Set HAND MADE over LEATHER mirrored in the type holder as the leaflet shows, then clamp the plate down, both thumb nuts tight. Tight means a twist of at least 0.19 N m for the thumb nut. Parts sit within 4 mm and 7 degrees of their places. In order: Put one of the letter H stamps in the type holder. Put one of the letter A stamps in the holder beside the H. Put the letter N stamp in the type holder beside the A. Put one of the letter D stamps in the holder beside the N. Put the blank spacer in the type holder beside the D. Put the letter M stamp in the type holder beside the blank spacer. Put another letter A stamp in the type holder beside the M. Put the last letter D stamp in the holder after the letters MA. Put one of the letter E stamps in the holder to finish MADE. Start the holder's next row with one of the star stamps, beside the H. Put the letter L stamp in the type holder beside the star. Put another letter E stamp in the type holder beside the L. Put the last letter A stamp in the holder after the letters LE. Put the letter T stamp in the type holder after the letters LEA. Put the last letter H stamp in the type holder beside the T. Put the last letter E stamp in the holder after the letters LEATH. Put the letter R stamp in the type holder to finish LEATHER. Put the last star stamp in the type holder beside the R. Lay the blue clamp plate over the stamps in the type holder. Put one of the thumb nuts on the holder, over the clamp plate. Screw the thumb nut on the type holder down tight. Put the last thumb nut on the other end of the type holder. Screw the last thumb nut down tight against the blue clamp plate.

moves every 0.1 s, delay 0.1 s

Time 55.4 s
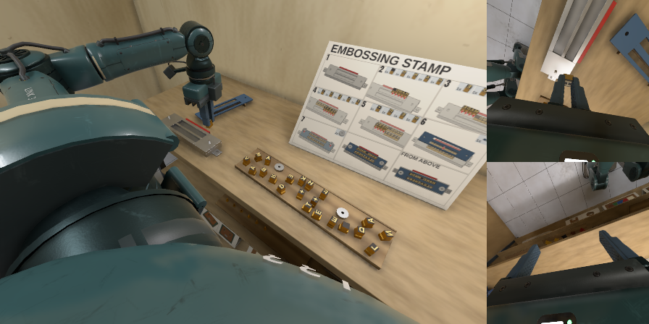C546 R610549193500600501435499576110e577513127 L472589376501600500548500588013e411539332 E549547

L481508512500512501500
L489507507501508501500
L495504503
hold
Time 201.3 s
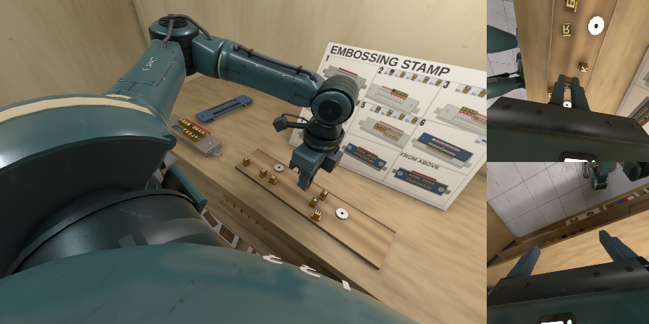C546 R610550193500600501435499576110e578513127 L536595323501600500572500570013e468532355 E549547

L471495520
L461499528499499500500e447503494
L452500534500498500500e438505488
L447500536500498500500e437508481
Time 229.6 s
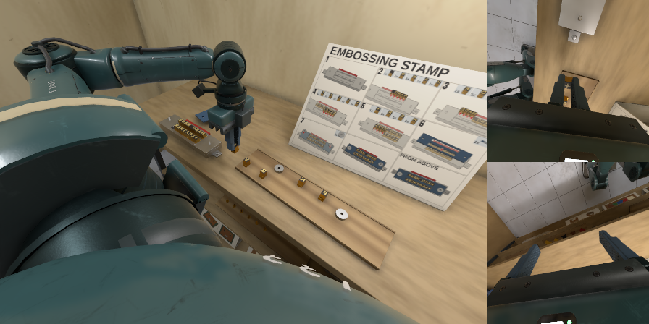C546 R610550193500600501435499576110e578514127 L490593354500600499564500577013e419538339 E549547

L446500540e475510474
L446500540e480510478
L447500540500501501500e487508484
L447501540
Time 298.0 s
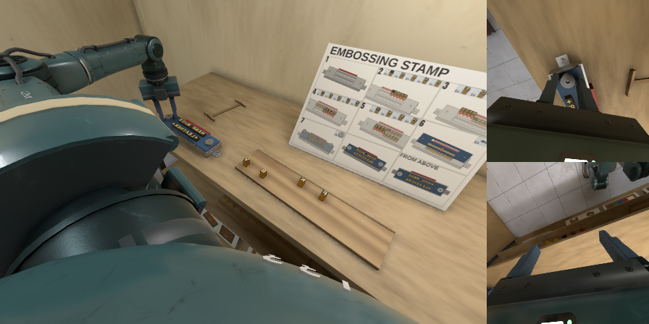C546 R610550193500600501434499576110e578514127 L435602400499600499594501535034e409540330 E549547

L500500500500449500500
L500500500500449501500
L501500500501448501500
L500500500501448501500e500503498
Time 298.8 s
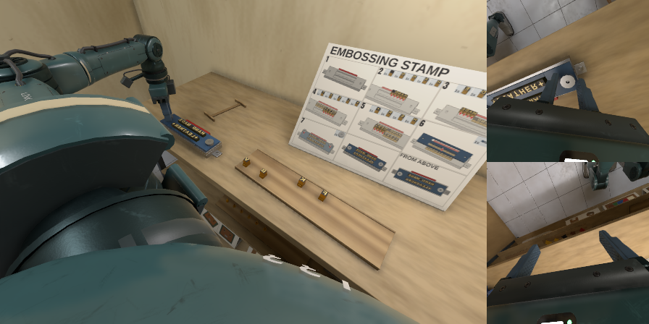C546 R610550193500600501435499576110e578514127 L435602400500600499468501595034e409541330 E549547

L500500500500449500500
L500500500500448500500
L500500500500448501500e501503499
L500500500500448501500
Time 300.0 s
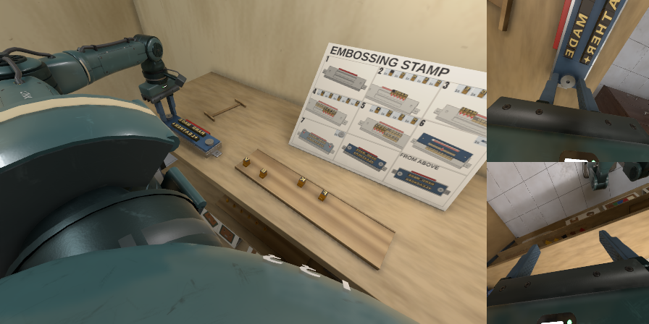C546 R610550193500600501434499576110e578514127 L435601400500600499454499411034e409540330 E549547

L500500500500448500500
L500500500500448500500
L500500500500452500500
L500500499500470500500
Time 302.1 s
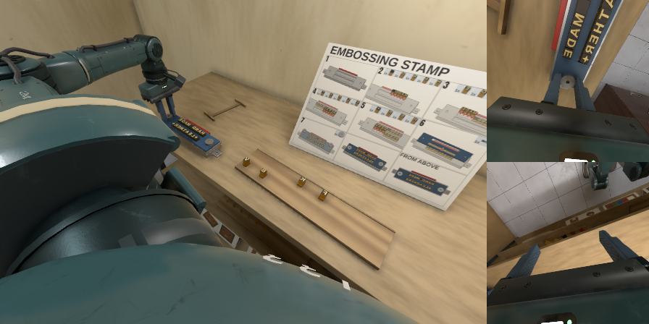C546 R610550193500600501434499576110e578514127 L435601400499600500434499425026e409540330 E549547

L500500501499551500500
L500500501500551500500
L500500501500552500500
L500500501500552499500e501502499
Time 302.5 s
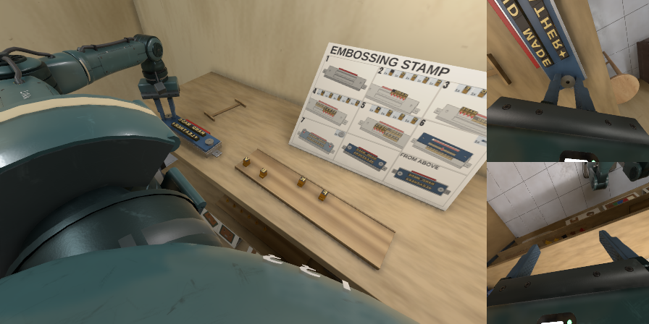C546 R610550193500600501435499576110e578514127 L435601400500600499400499492026e409540330 E549547

L500500501500552499500
L500500501500552499500
L501500501500552500500
L501500501500552500500
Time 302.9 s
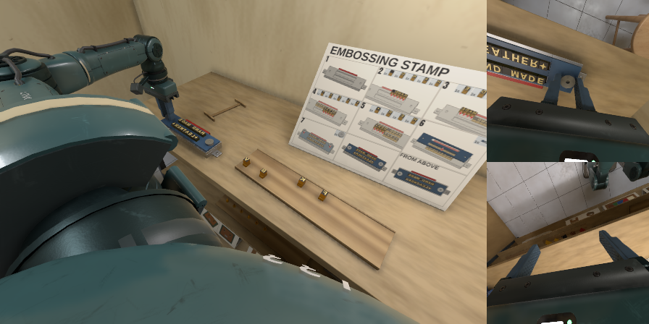C546 R610550193500600501435499576110e578514127 L435602400500600499424500565026e409540330 E549547

L501500501499552499500e502503500
L501500500499552499500
L501500500500552499500
L501500500500552500500
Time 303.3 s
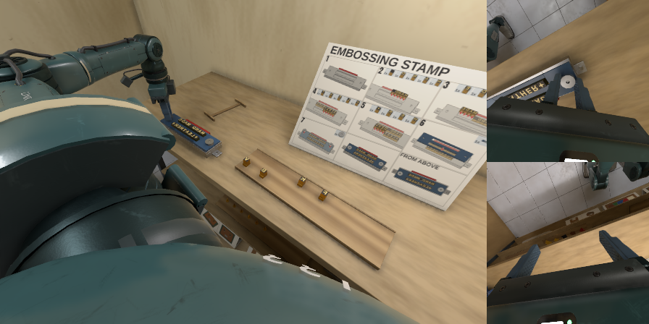C546 R610550193500600501434499576110e578514127 L435601400500600499491501600026e409540330 E549547

L501500500499552500500
L501500500499552499500
L500500500499552499500
L500500500500552500500
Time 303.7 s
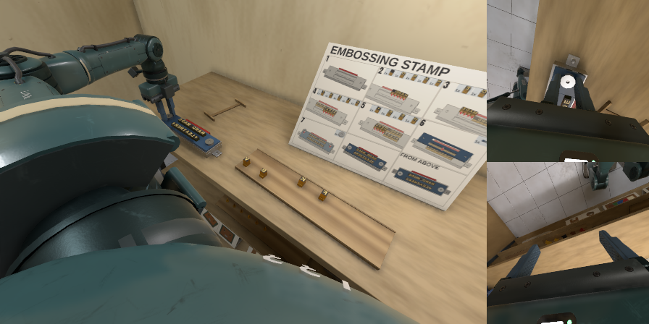C546 R610550193500600501435499576110e578514127 L435601400500600499564501577026e409540330 E549547

Re500500499 L500500500500548500510e500503500
L500500500500530500508
hold
hold
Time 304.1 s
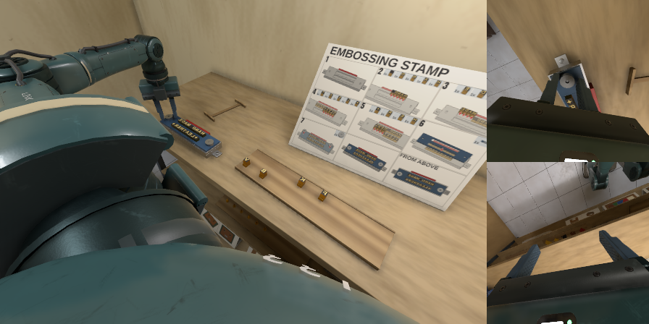C546 R610550193500600501434499576110e578514127 L435602400500600499597501523034e409541330 E549547

L500500500500500500500
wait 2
L500500500500478500500
L500500500500457500500
L500500500500449500500
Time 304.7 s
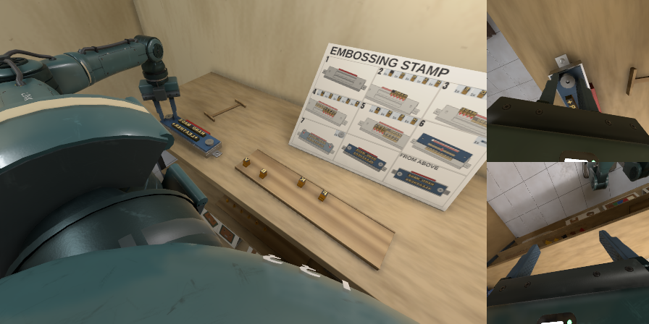C546 R610550193500600501434499576110e578515127 L435602400499600499594501534034e409541330 E549547

L500500500500448500500
L500500500500448500500
L500500500500449501500e501503499
L500500500500448501500
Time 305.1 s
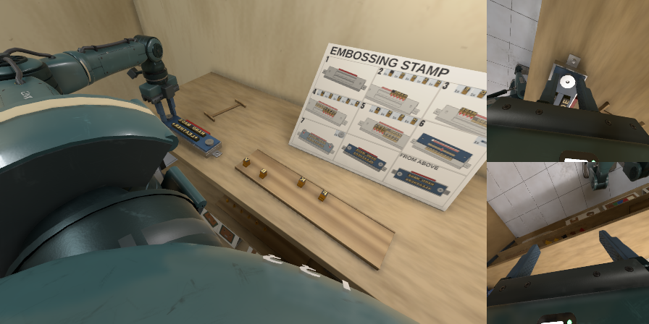C546 R610550193500600501434499576110e578515127 L435602400500600499544501590034e409540330 E549547

L501500500501448500500
L500500500501448500500
L500500500500449500500
L500500500500449500500
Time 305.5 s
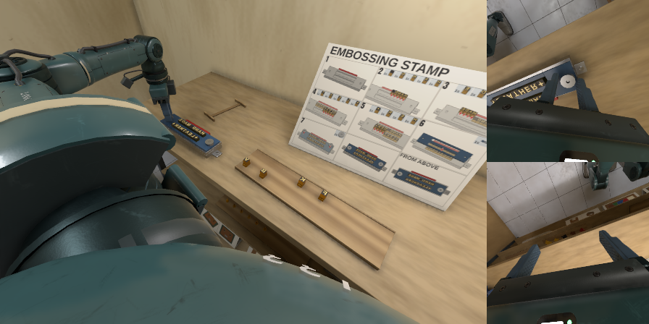C546 R610550193500600501435499576110e578515127 L435602400500600500468500595034e409540330 E549547

L500500500500448500500
L500500500500448501500e501503499
L500500500500448501500
L500500500500448500500
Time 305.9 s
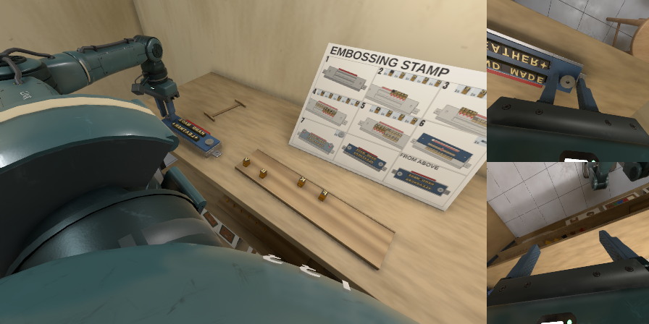C546 R610550193500600501434499576110e578515127 L435602400500600499411500545034e409540330 E549547

L500500500500448500500
L500500500501448500500
L500500500501448500500
L499500500500449500500
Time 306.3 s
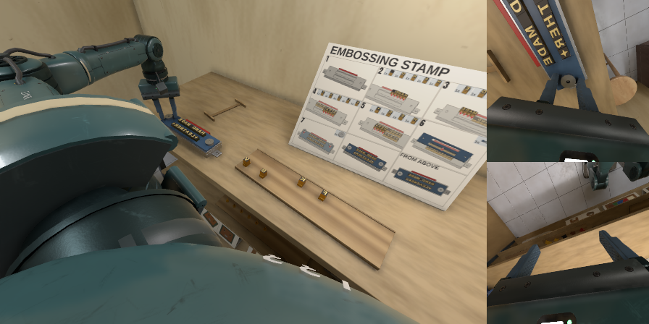C546 R610550193500600501435499576110e578515127 L435602400500600500405500469034e409540330 E549547

L500500500500449500500e501502500
L501500500500448501500
L500500500500448501500
L500500500501448500500
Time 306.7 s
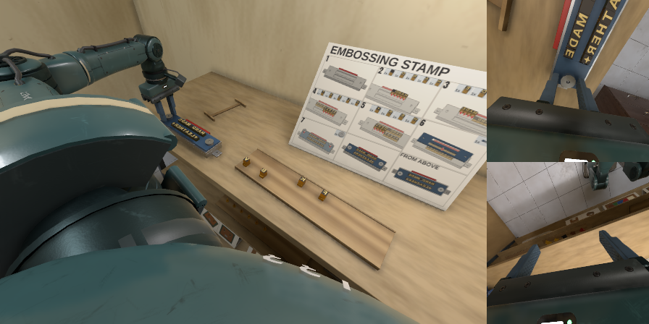C546 R610550193500600501434499576110e578514127 L435602400500600500445499416034e409540330 E549547

L500500500501448500500
L500500500500448500500e501502500
Re499497500 L500500500500452500500
L500500500500470500500
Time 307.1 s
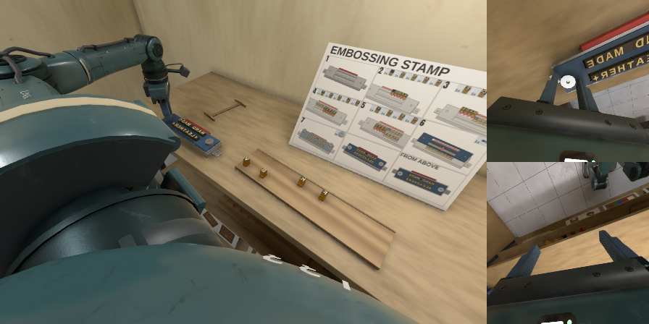C546 R610550193500600501434499576110e578515127 L435602400500600499530499405034e409540330 E549547

L500500500500489501500
L500500500
L500500500500501500466
hold
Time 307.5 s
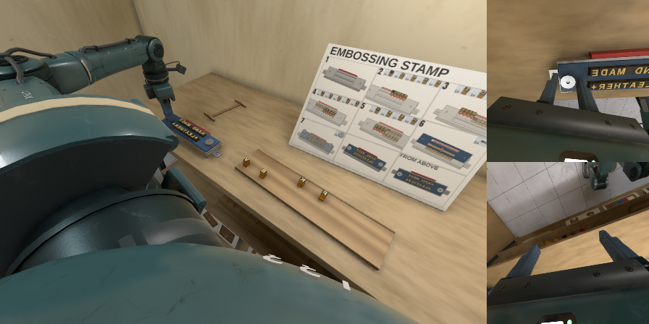C546 R610550193500600501434499576110e578514127 L435602400499600499554500416034e409540330 E549547

hold
hold
hold
hold
L500500500500521500500e500504498
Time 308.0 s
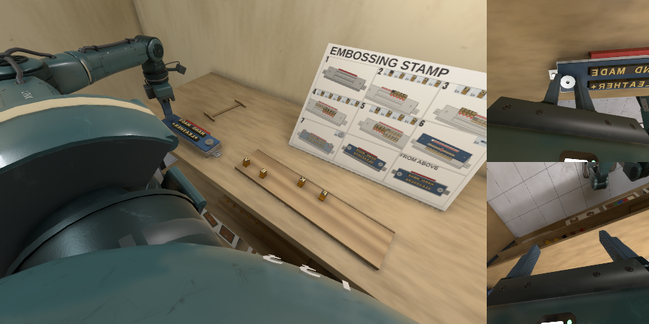C546 R610550193500600501435499576110e578514127 L435602400499600499554500416026e409540330 E549547

L500500500500543500500
L500500500500551499500
L500500500500552499500
L500500500500552500500
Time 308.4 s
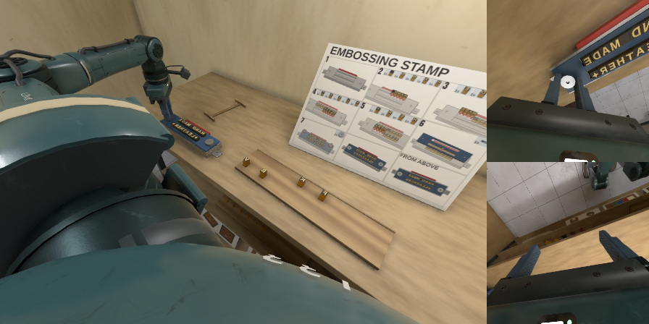C546 R610550193500600501435499576110e578514127 L435602400500600500497500400026e409541330 E549547

L500500500500552500500
L500500501499552500500
L500500501499552500500e502503500
L500500501500552500500
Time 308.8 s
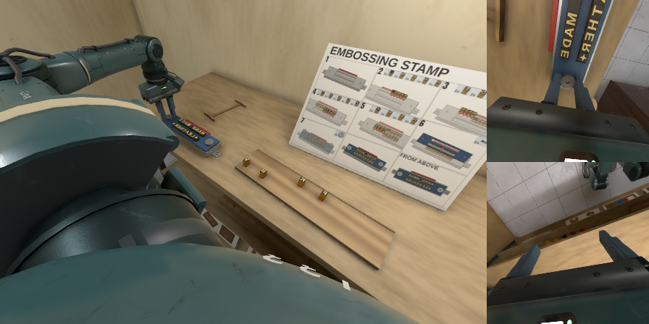C546 R610550193500600501434499576110e578514127 L435602400500600499427499431026e409540330 E549547

L500500501500551500500
L500500501500552500500
L500500501500552499500
L500500501500552499500
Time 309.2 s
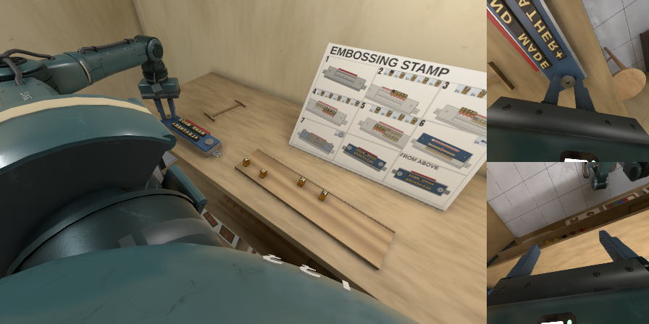C546 R610550193500600501435499576110e578514127 L435602400499600500400500502026e409540330 E549547

L500500501500552500500
L500500501500552500500e501501500
L501500501499552500500
L501500501499551500500
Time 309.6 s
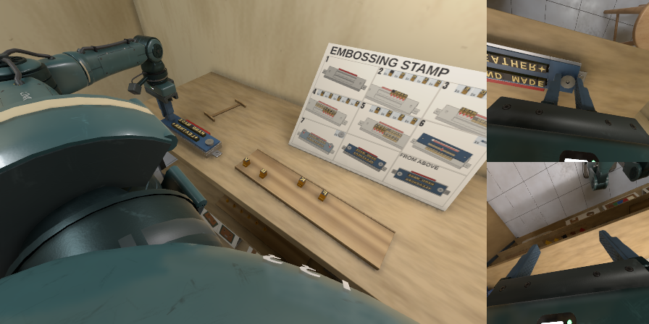C546 R610550193500600501435499576110e578514127 L435602400500600500430500572026e409540330 E549547

L501500501499552499500
L501500500500552499500e501504500
L501500500500552499500
L501500500499552499500
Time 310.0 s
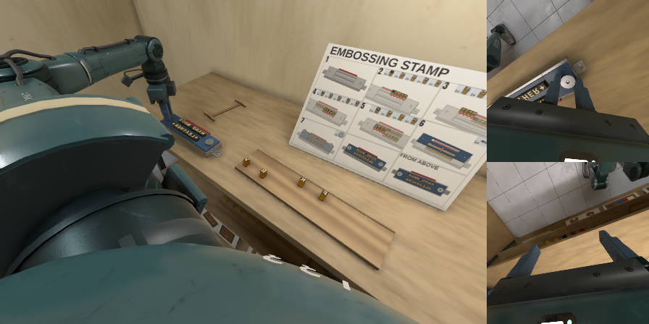C546 R610550193500600501434499576110e578514127 L435602400499600499501501600025e409541330 E549547

L501500500499552499500
L501500500500552500500
L501500500500552500500
L501500500499552499500
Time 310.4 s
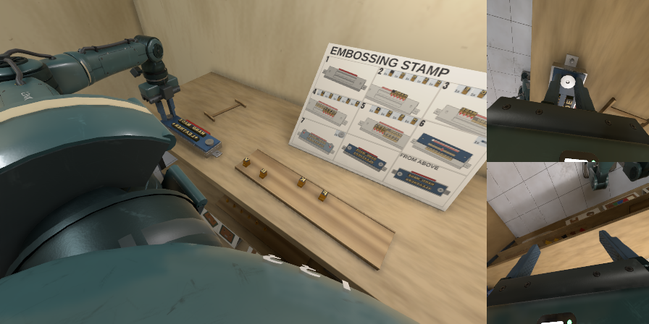C546 R610550193500600501435499576110e578514127 L435602400499600499564501577025e409540330 E549547

L500500500499548499510
L500500500500530500509
L500500500500511500500
hold
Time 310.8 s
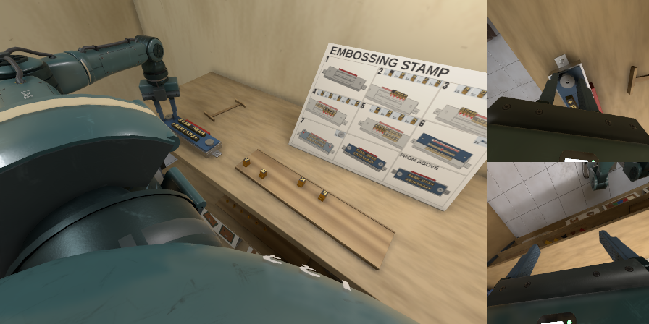C546 R610550193500600501434499576110e578514127 L435602400499600499598501522034e409540330 E549547

hold
hold
L500500500500478500500e500504498
L500500500500457500500
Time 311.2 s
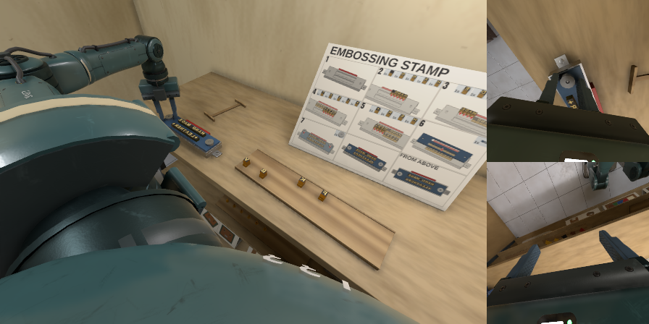C546 R610550193500600501434499576110e578514127 L435602400500600499597501526034e409540330 E549547

L500500500500449501500
L500500499500448501500
L500500500501448500500
L500500500501448500500
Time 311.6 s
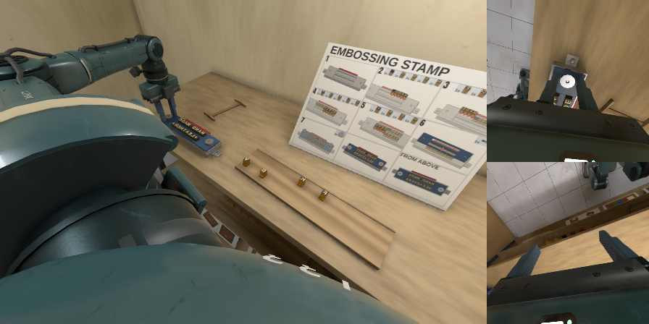C546 R610550193500600501435499576110e578514127 L435602400500600499552501585034e409540330 E549547

L500501500500448501500
L500500500500449501500e501502500
L500500500500449500500
L500500500501448500500
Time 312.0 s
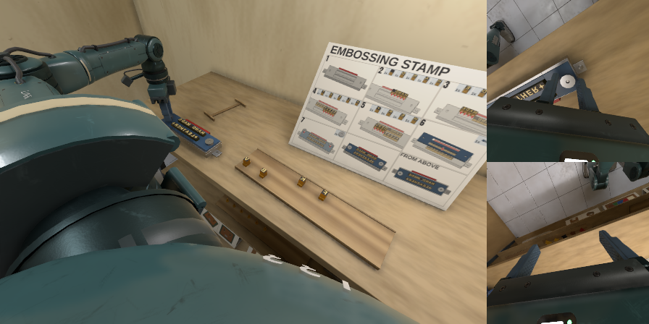C546 R610550193500600501434499576110e578514127 L435602400500600499477501597034e409540330 E549547

L500500500500448500500
L500500500500448500500
L500500500500449501500
Re501500500 L500500500501449501500e500503500
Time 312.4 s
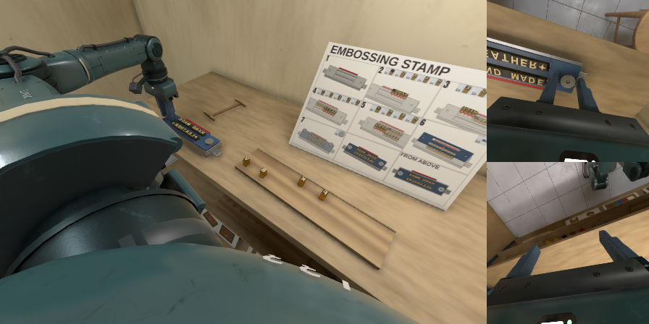C546 R610549193500600501435499576110e578514127 L435602400500600499415500553034e409539330 E549547

L500500500501448500500
L500500500500448500500
L500500500500448500500
L501500500501448500500
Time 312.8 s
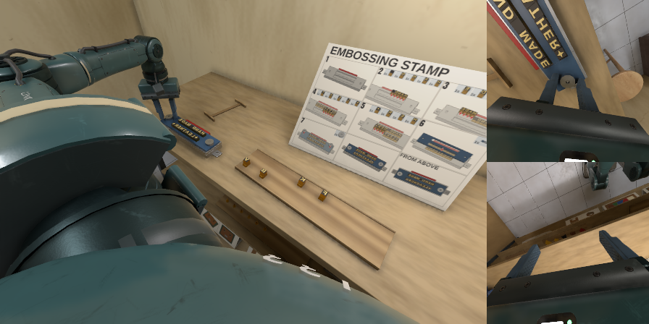C546 R610550193500600501434499576110e578515127 L435602400499600499402499479034e409540330 E549547

L500500500500448500500
L500500500500449500500e501503499
L500500500500449501500
L500500500501448501500
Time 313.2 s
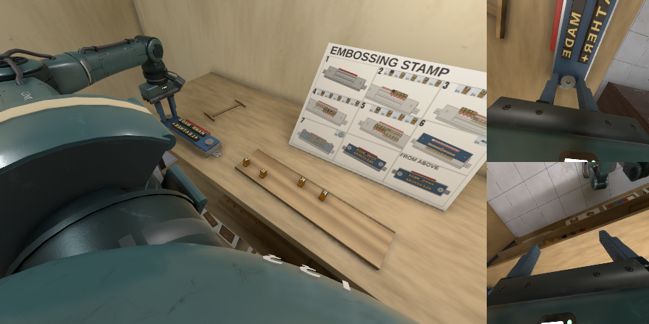C546 R610550193500600501434499576110e578515127 L435602400500600499445499416034e409540330 E549547

L500500500501448500500
L499500500500448500500
L499500500500448500500
L501500500501452500500
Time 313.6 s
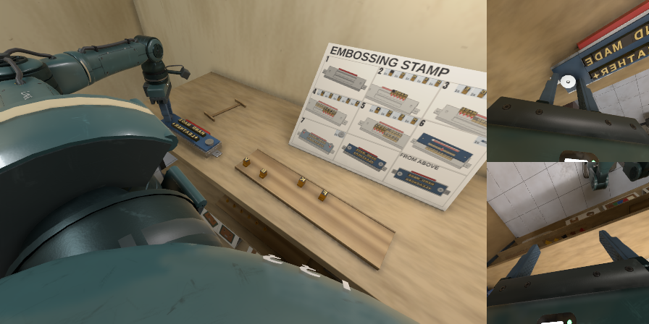C546 R610550193500600501435499576110e578515127 L435602400499600499520499402034e409540330 E549547

L500500500500470500500
L500500500500489500500
hold
L500500500500500500466
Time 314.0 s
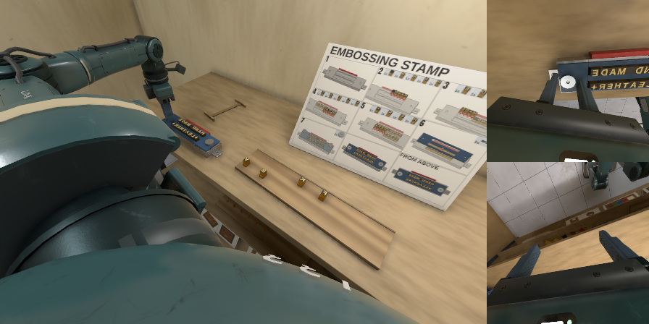C546 R610550193500600501434499576110e578515127 L435602400500600499554500416034e409540330 E549547

hold
hold
hold
hold
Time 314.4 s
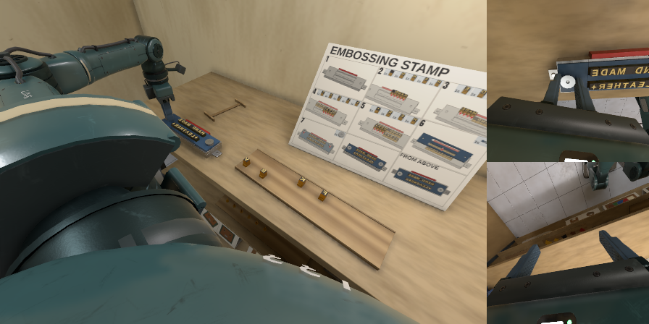C546 R610550193500600501434499576110e578515127 L435602400500600499554499416026e409540330 E549547

hold
L500500500500522500500e501504499
L500500500500544500500
L500500500500551500500
L500500500500551500500
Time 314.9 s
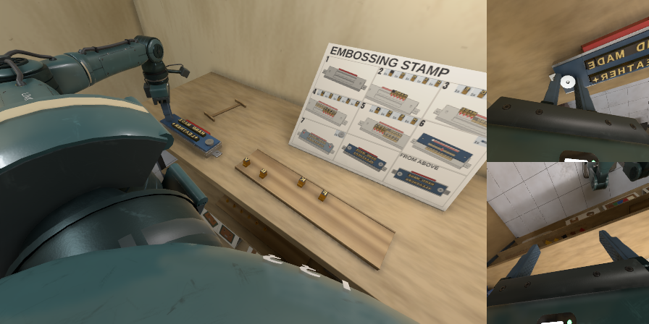C546 R610550193500600501435499576110e578515127 L435602400499600499516499401026e409541330 E549547

L500500500500552500500
L500500500499552499500
L500500500499552499500
L500500501499552500500e502502500
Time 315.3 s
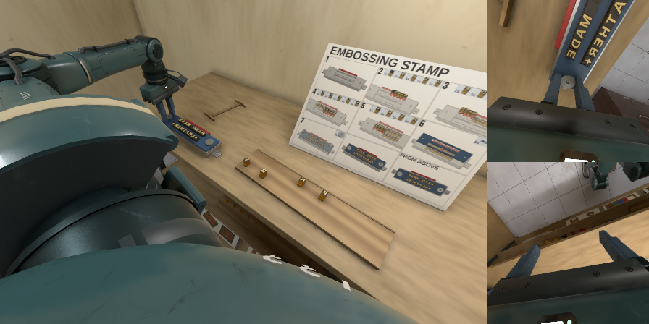C546 R610550193500600501434499576110e578515127 L435602400500600500442500418026e409540330 E549547

L500500501500552500500
L500500501500552500500
L500500501500552500500
L500500501500552500500
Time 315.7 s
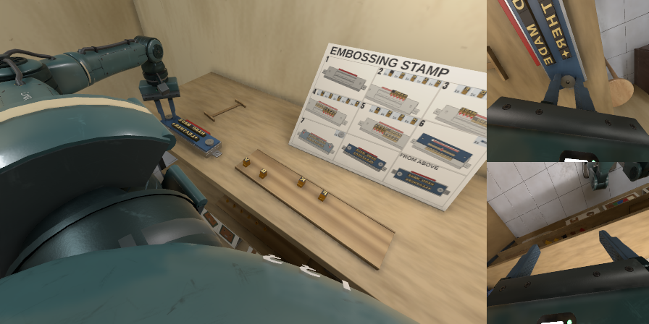C546 R610550193500600501434499576110e578515127 L435602400500600499401500483026e409540330 E549547

L500500501500552500500
L500500501499552499500e501503499
Re498497500 L500500501499552499500
L500500500500552499500
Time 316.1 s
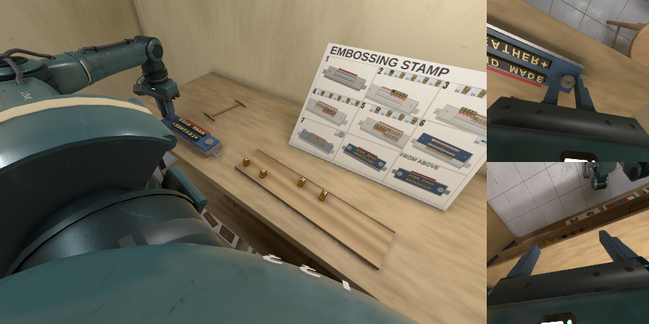C546 R610550193500600501434499576110e578515127 L435602400500600499418501557026e409540330 E549547

L500500500500552500500
L500500500500551500500
L500500500500551500500
L500500500499552499500e501503499
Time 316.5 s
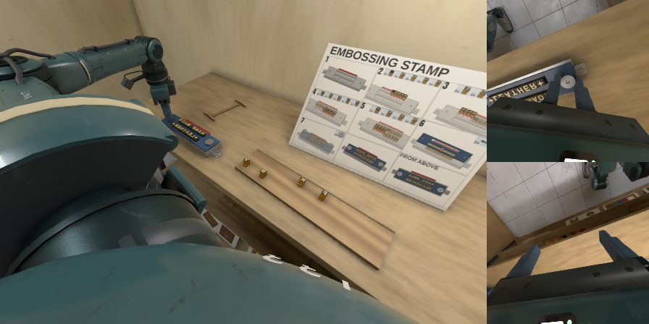C546 R610550193500600501434499576110e578514127 L435602400500600499481501598026e409540330 E549547

L500500500499552499500
L500500500499552500500
L500500500500552500500
L500500500500552500500
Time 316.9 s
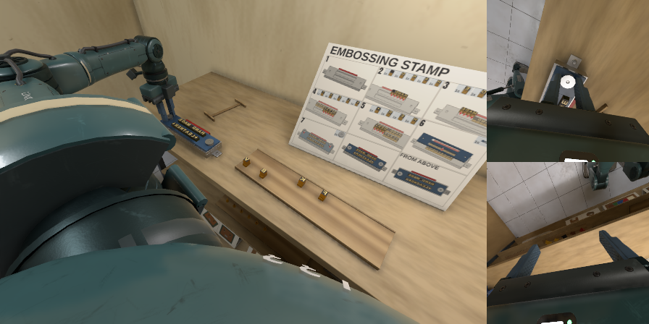C546 R610550193500600501434499576110e578514127 L435602400499600499556501583026e409540330 E549547

L500500500499552500500
L500500500499548500510
L500500500500530500508
L500500500500511500500
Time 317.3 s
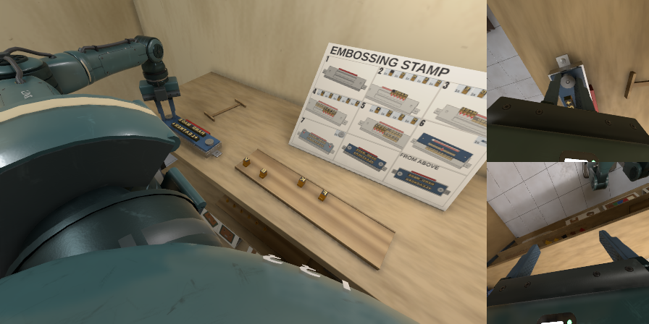C546 R610550193500600501434499576110e578514127 L435602400499600499597501526030e409540330 E549547

hold
hold
hold
L500500500500478500500e501503499
L500500500500457500500
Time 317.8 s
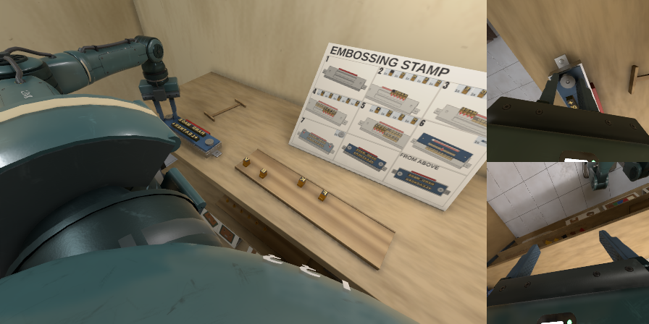C546 R610550193500600501434499576110e578514127 L435602400499600499598501522034e409540330 E549547

L500500500500449500500
L500500500500448501500
L500500500501448501500
L500500500501448500500
